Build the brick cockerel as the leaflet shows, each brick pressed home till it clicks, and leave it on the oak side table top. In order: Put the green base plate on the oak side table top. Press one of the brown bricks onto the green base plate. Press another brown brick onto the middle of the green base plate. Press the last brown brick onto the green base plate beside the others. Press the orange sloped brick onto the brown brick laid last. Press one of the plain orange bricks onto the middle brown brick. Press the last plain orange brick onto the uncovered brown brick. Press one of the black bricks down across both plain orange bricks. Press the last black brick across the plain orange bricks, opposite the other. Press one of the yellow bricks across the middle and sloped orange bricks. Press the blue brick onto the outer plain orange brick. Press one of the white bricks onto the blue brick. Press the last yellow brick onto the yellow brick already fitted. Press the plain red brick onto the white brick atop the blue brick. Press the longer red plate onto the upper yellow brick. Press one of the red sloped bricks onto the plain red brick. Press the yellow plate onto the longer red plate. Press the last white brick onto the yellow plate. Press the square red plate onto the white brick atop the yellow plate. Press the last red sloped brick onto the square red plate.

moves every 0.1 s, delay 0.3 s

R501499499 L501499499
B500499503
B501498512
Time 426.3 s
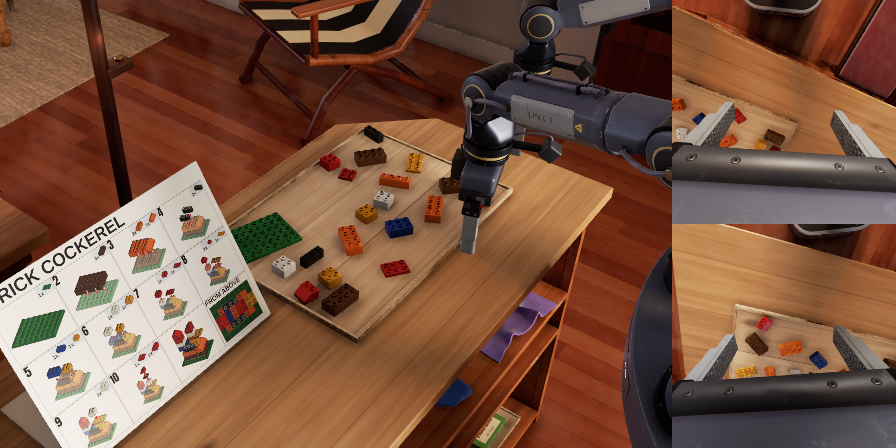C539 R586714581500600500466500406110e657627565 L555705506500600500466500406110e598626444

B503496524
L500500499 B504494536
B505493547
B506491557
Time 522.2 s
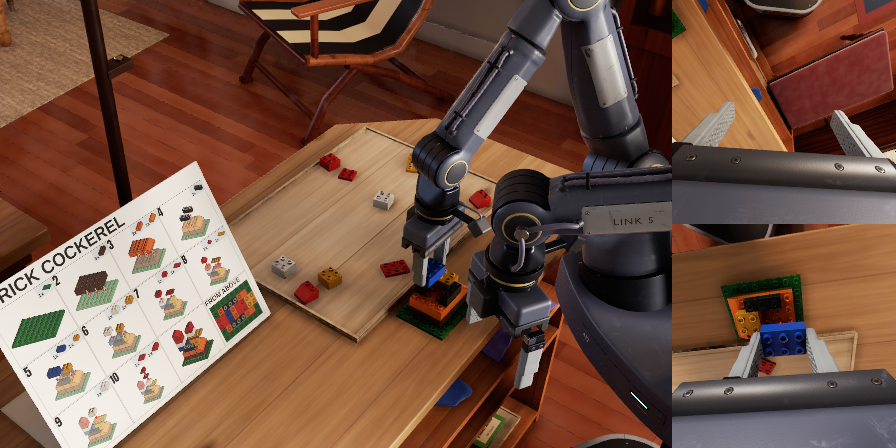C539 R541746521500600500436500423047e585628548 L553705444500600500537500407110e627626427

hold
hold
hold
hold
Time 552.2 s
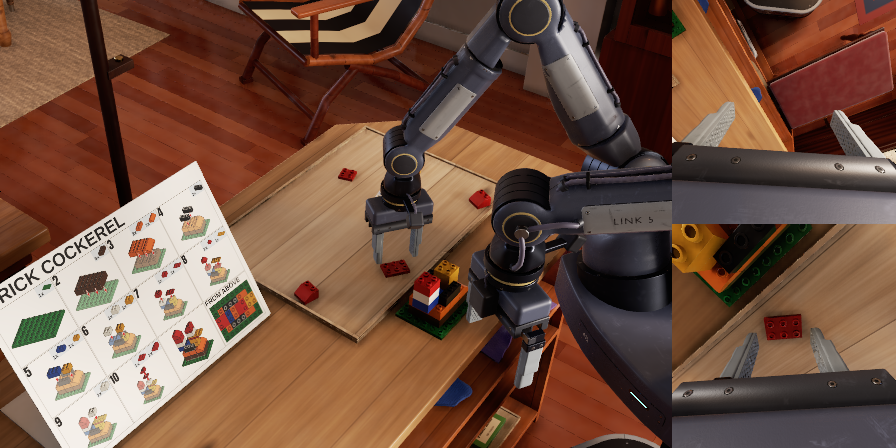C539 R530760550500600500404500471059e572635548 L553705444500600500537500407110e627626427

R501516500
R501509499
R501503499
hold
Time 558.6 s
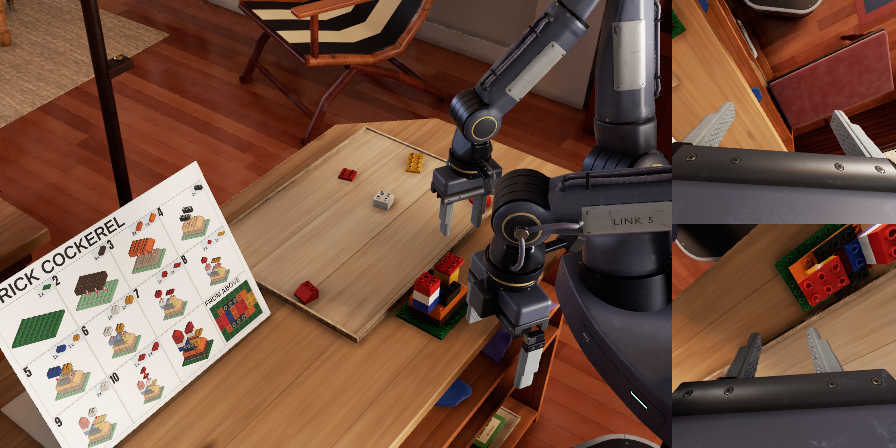C539 R558742550500600500407500464052e608624562 L553705444500600500537500407110e627626427

R509504522501518500500
R509505522501518500497
R509505522500518500500
R509505522500519500500
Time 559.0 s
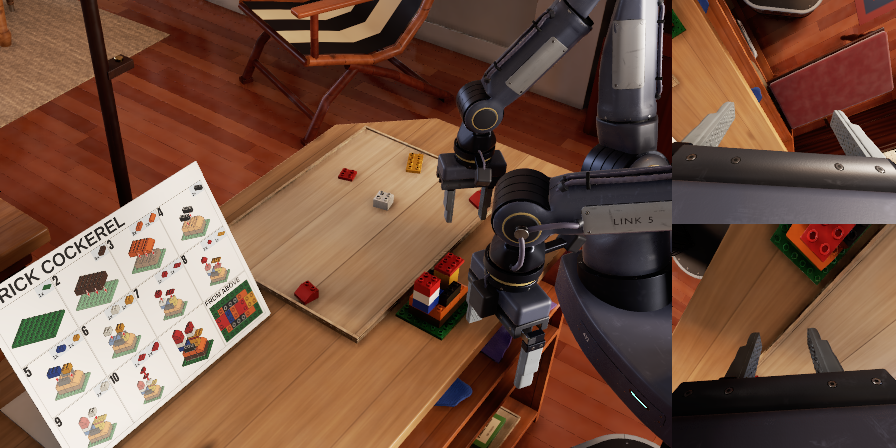C539 R562744560500600500400500492052e611624563 L553705444500600500537500407110e627626427

R509505522501519500495
R509505522501519500497
R509506522500518500500
R509506522500518500500
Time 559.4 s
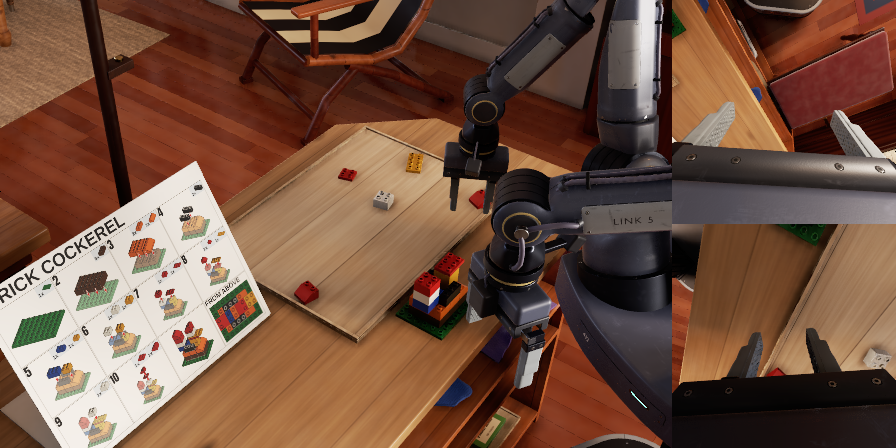C539 R565746569500600500402500519047e611624563 L553705444500600500537500407110e627626427

R509506522500518500500
R509506522500518501500
R509506522501519501497
R509507522501519500500
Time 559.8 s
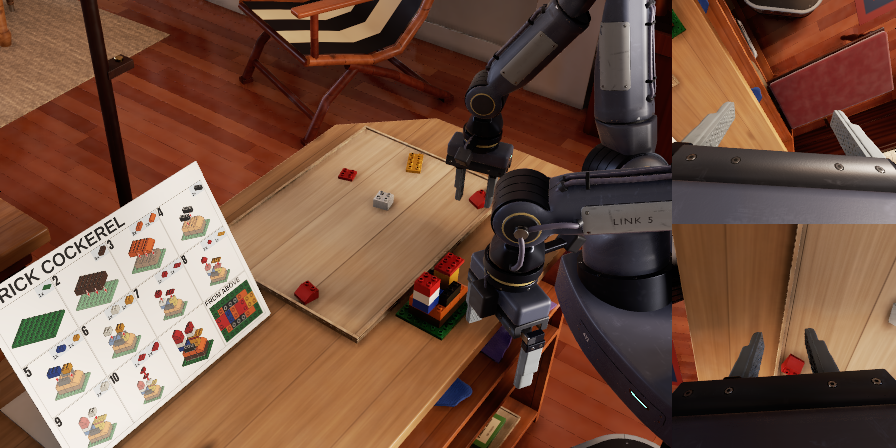C539 R568749578501600500409501542046e608624562 L553705444500600500537500407110e626626427

R509507522500518500500
R509508522500518500500
R509509521500519500500
R508510520500518500500
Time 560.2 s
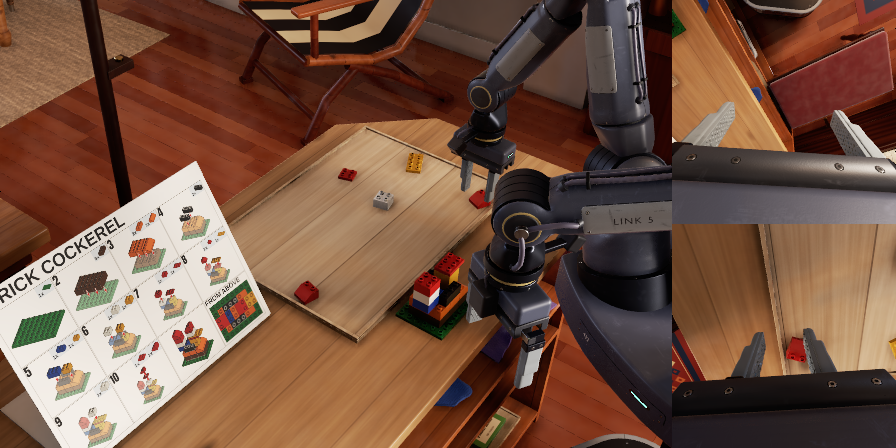C539 R572752588500600500426500568043e602625561 L553705444500600500537500407110e627626427

R508512518500516500500
R507512514500513500500
R504508508501508500500
hold
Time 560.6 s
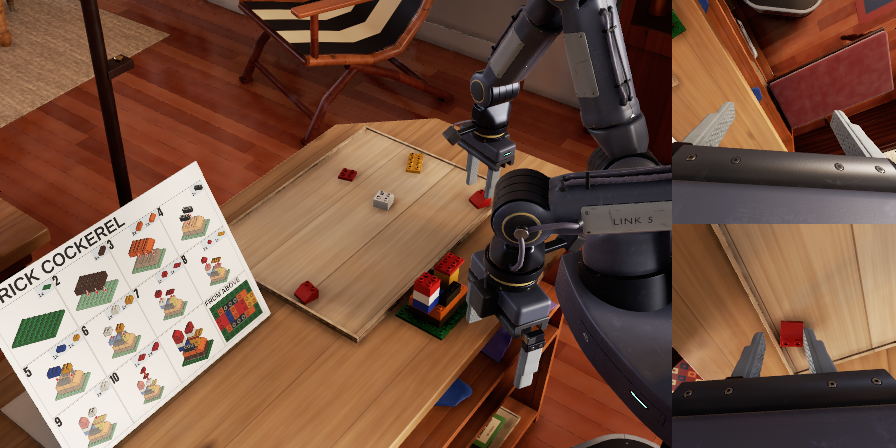C539 R575756596500600500445501583043e592629563 L553705444500600500537500407110e627626427

R501499499500500501500
hold
hold
R501506500
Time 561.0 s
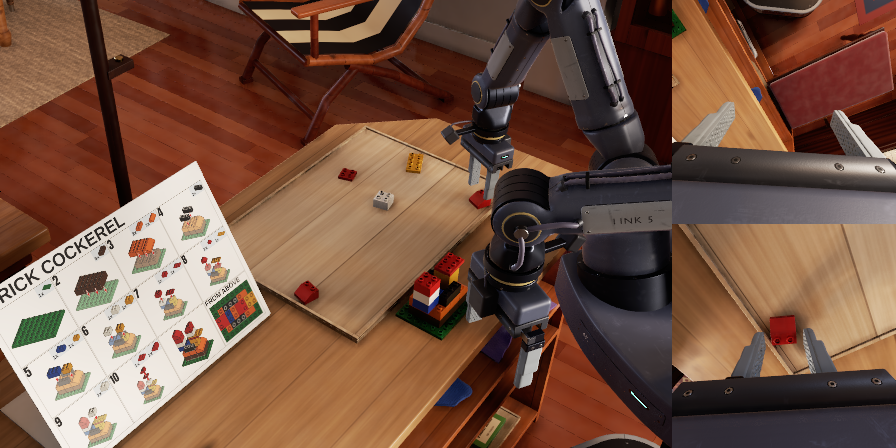C539 R576760600500600500456500590043e587632565 L553705444500600500537500407110e627626427

R502512500
R502514500
R502513499
R501507499
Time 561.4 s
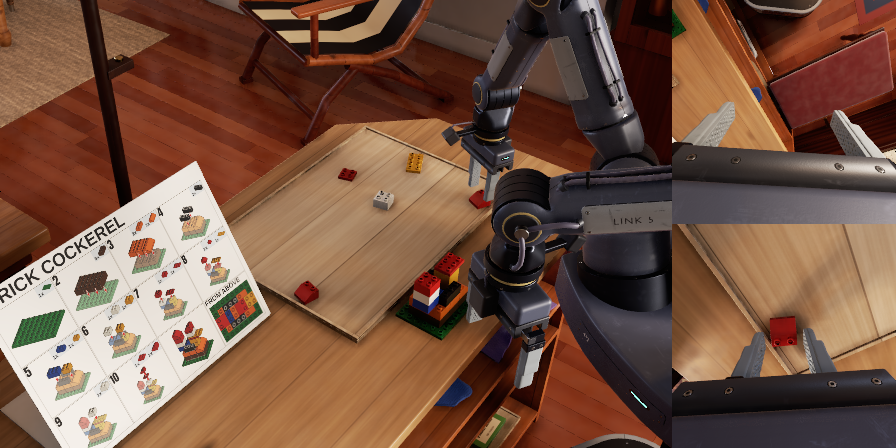C539 R576761600500600500456500590043e587632566 L553705444500600500537500407110e627626427

R501502499
hold
R501499500500500500460
R501499500500500500460
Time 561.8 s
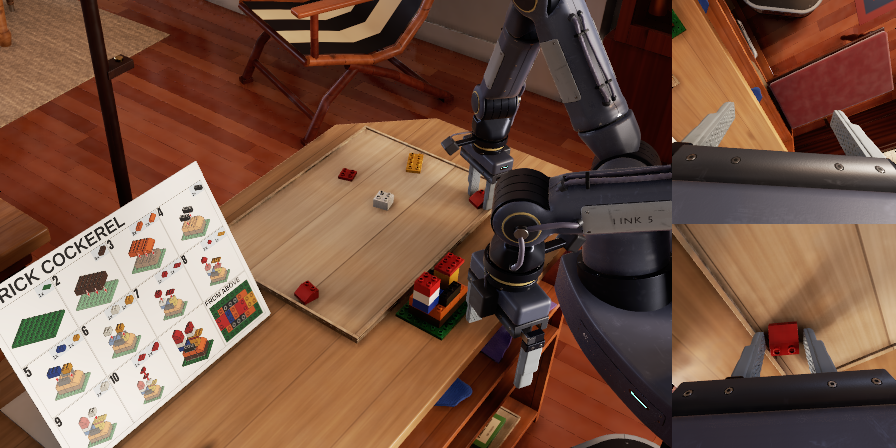C539 R576766600500600500456500590043e583636569 L553705444500600500537500407110e627626427

R501499500500500500460
R501499499
R501499499500500500468
hold
hold
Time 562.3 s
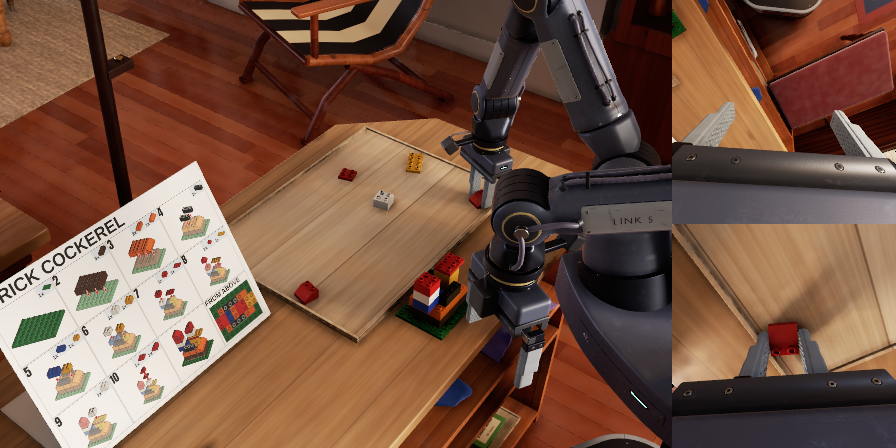C539 R576766600500600500456500590031e583636569 L553705444500600500537500407110e627626427

R501496500
R501492499500499500500
R499488495500493500500
R497487491500487500500
R496487488500484500500
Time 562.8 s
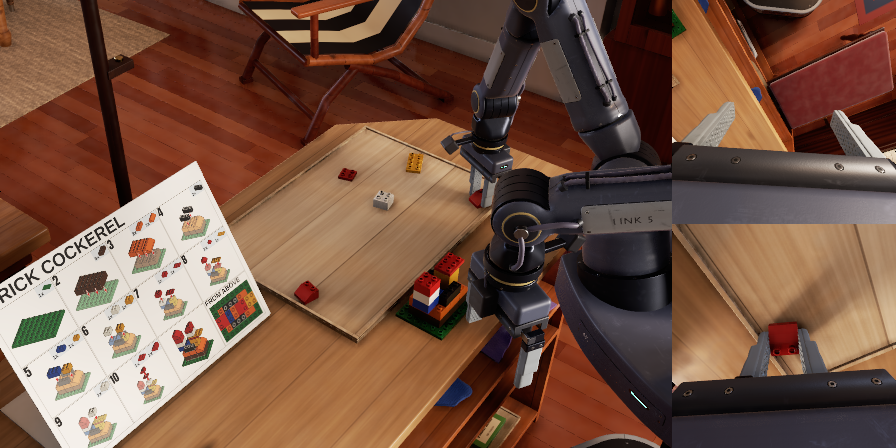C539 R576765600500600500456500590031e583635569 L553705444500600500537500407110e627626427

R496489486500482500500
R495490485500481500500
R495491486500481500500
R495491485500481500500
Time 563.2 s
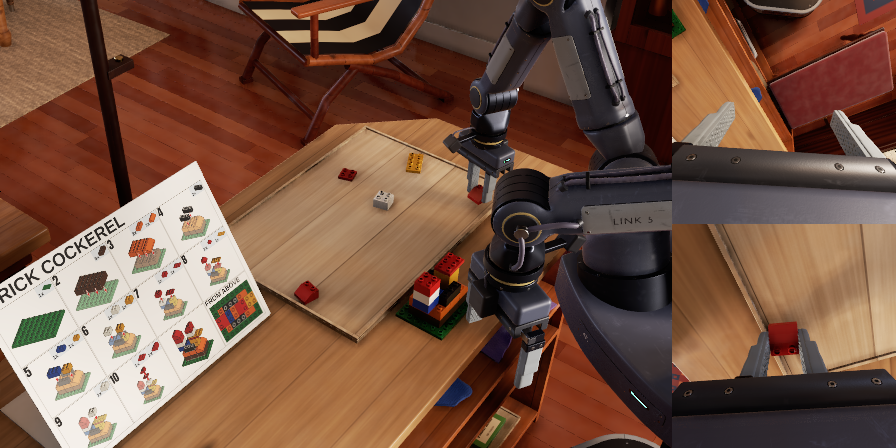C539 R575760597500600500442500581031e588631565 L553705444500600500537500407110e627626427

R495492484500481500500
R494492485500481500500
R494492485500482500500
R495492484500482501500
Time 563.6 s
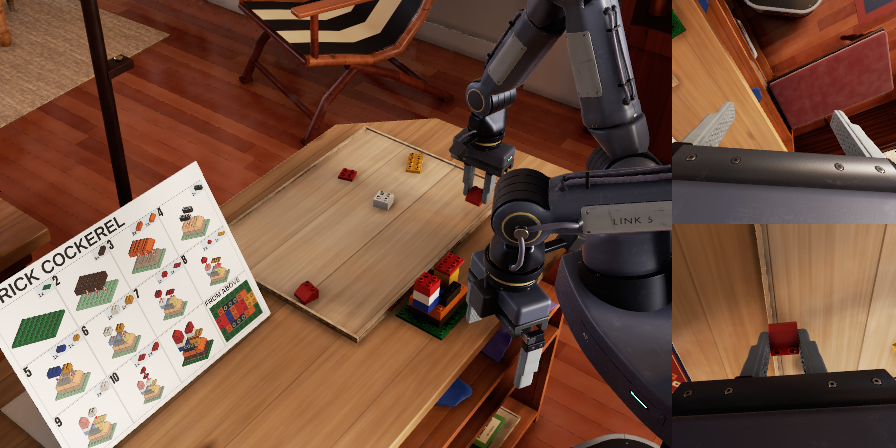C539 R572757591500600500421500562031e593628562 L553705444500600500537500407110e627626427

R495492484499481501500
R494492485499481500500
R494492485500481500500
R494492484500481500500
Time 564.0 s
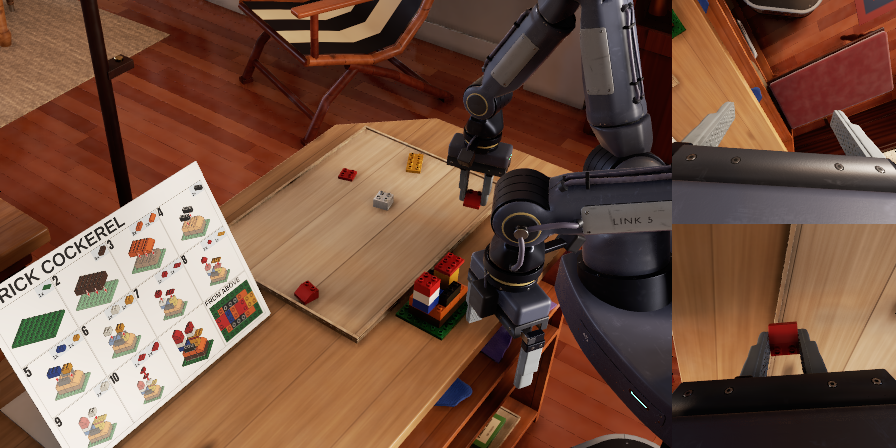C539 R569753584500600500406500535031e599626561 L553705444500600500537500407110e627626427

R495493484500481500500
R495493484500481500500
R495493484500481500500
R495492484500481500500
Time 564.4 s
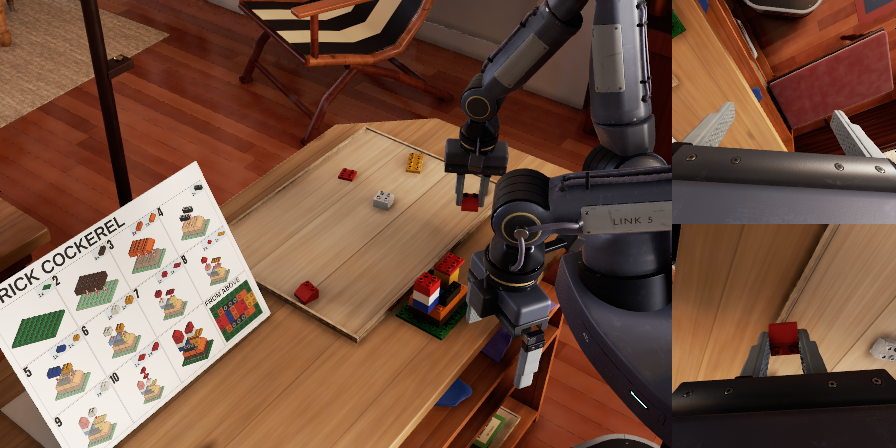C539 R566750577500600500400500507031e604625561 L553705444500600500537500407110e626626427

R494493485500482500500
R494493484500482500500
R494493484500481500500
R495493484499481500500
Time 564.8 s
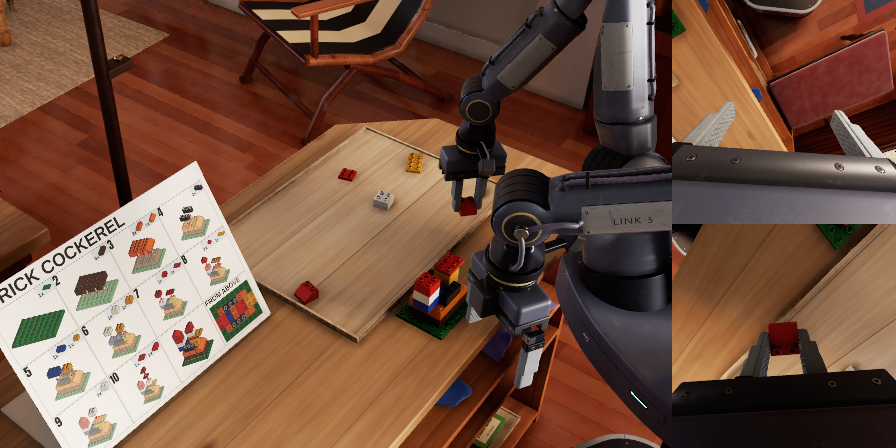C539 R564747571500600500402500479031e607624562 L553705444500600500537500407110e627626427

R495493485499481501500
R494493485500481501500
R494493484500482500500
R494493484500481500500
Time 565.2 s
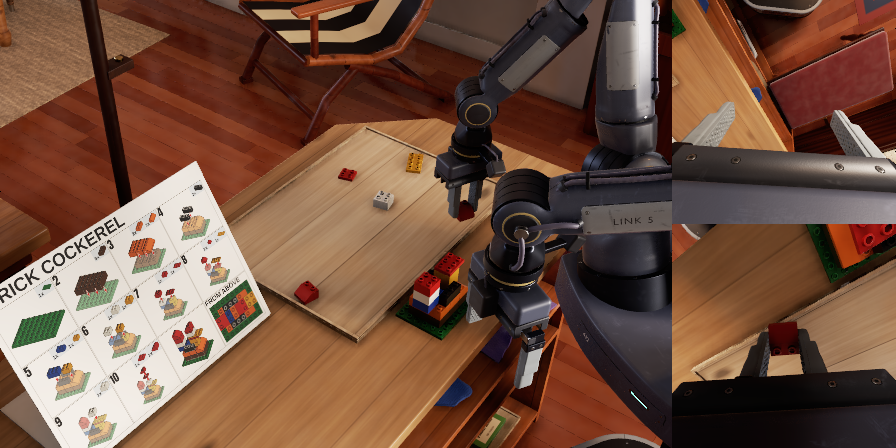C539 R561745564500600500412500453031e609624562 L553705444500600500537500407110e627626427

R495494485500481500500
R495493484500481500500
R494493484500481500500
R494494484500482500500
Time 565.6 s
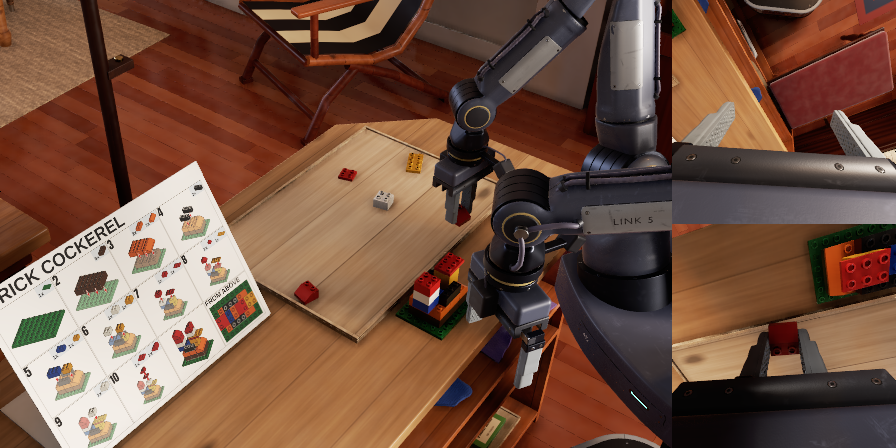C539 R558742558500600500429500430031e609624563 L553705444500600500537500407110e627626427

R495494484500482500500
R495494484499481500500
R494494484499481500500
R494494485500482500500
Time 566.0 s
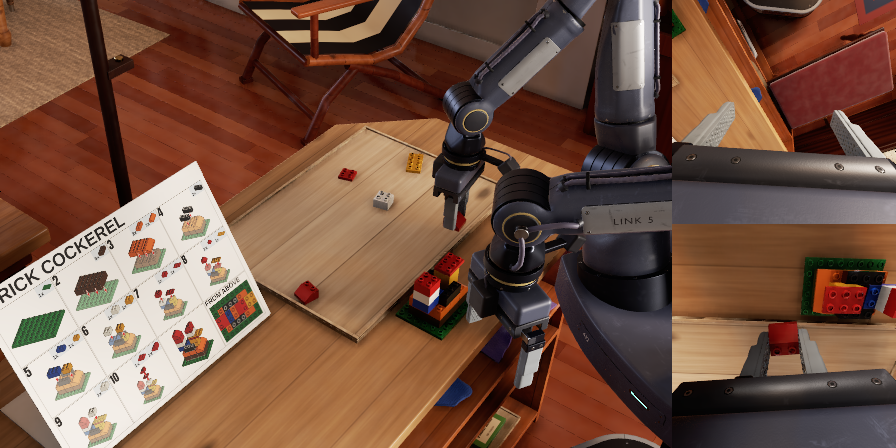C539 R555740551500600500450500413031e608624562 L553705444500600500537500407110e627626427

R494494484500481501500
R494494484500481501500
R495495484500481500500
R495495484500481500500
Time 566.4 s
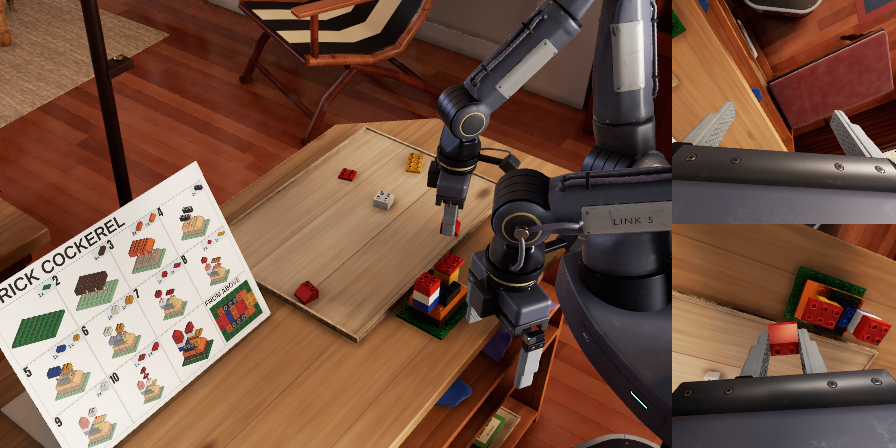C539 R552737544500600500476500403031e606624561 L553705444500600500537500407110e627626427

R494495483500481500500
R494495484500482500500
R494496484500481500500
R494496483500481500500
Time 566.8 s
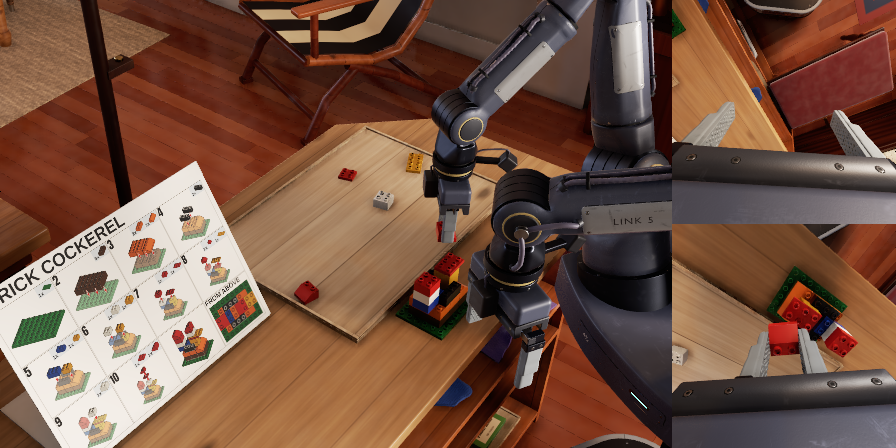C539 R549735538500600500505500400031e604624559 L553705444500600500537500407110e627626427

R494497484500481500500
R494497483499481500500
R494498484499481501500
R494500484500481501500
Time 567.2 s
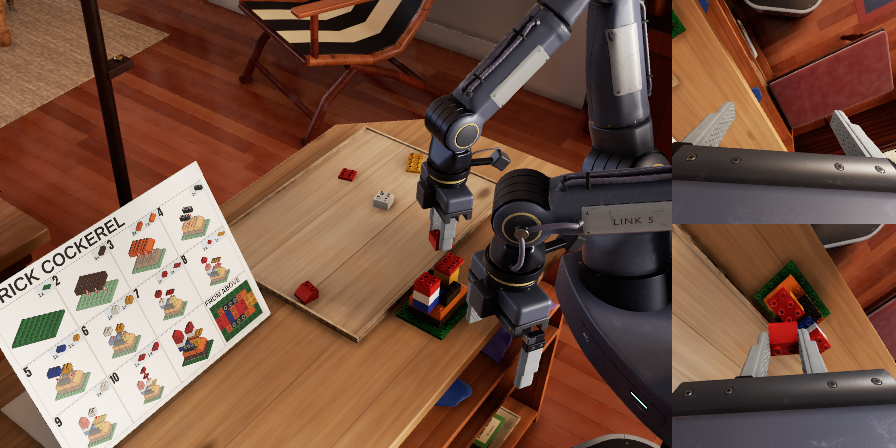C539 R546734531500600500532500405031e600624557 L553705444500600500537500407110e627626427

R494501484500481500500
R494503484500482500500
R495506486500482500500
R497510489500484501500
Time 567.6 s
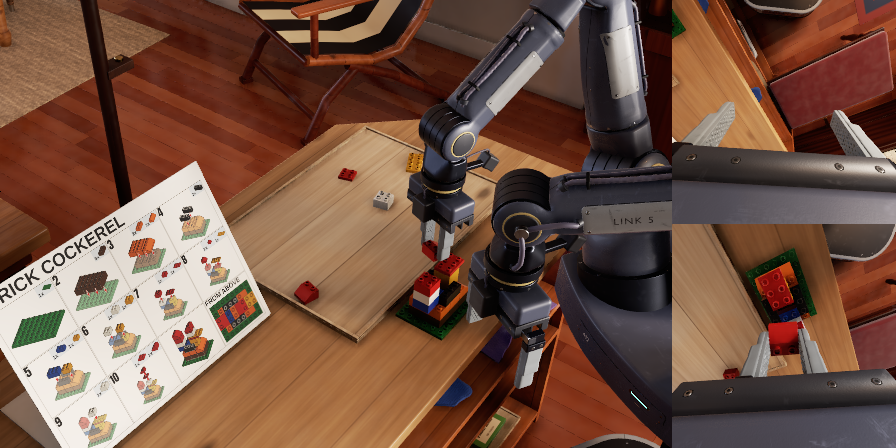C539 R543734524500600500558500418031e596625554 L553705444500600500537500407110e627626427

R498513493500487501500
R500508496500493500500
hold
R501499500
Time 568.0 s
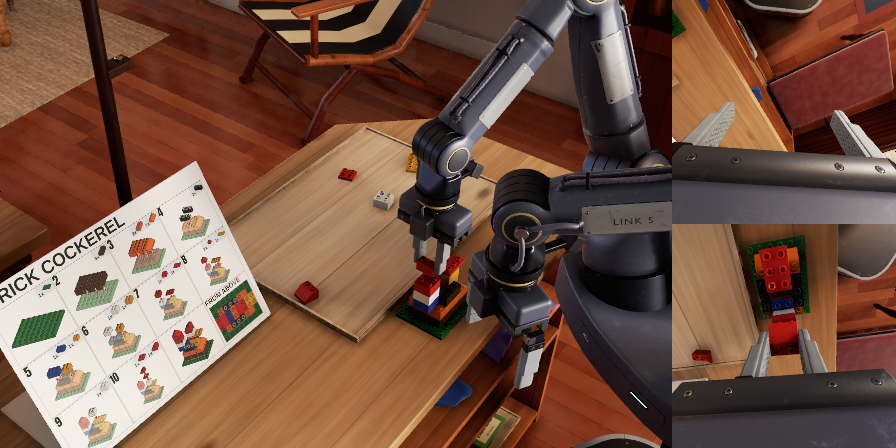C539 R541737518500600500576500435031e590626550 L553705444500600500537500407110e627626427

hold
R501500500
R501502500
R501504500
R501505500
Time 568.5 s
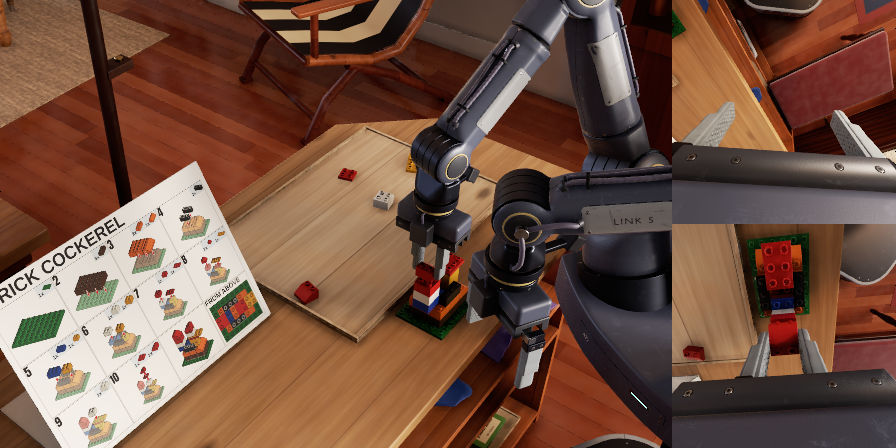C539 R540739518500600500578500438031e588626549 L553705444500600500537500407110e627626427

R501505500
R501506500
R501507500
R501509500
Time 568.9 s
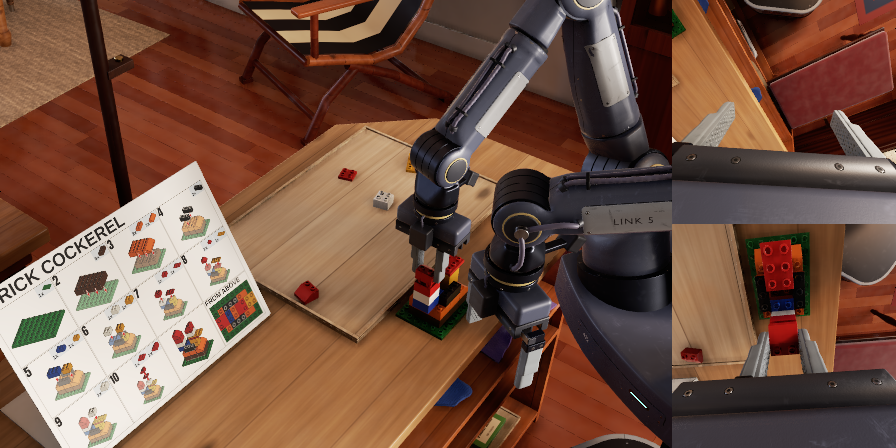C539 R540741518500600500578500438031e587627548 L553705444500600500537500407110e627626427

R501511500
hold
R502509501
R502509501
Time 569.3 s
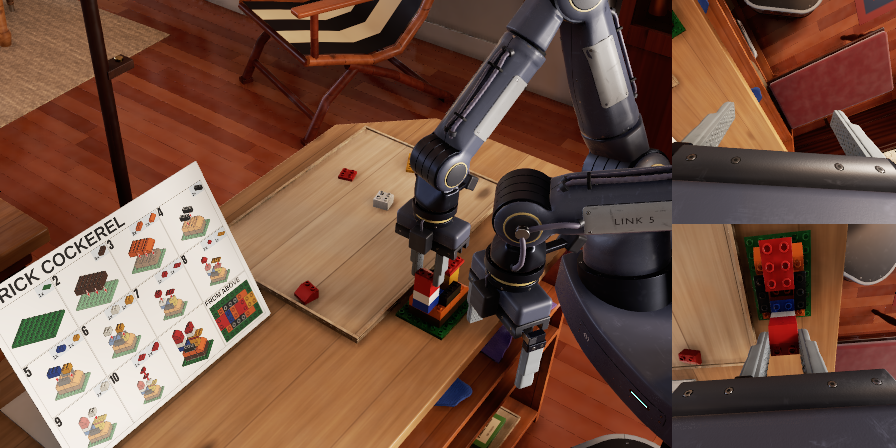C539 R540742518500600500578500438031e585627547 L553705444500600500537500407110e627626427

hold
hold
R502511501
R502513501
hold
hold
R502515501
R502517501
R502518501
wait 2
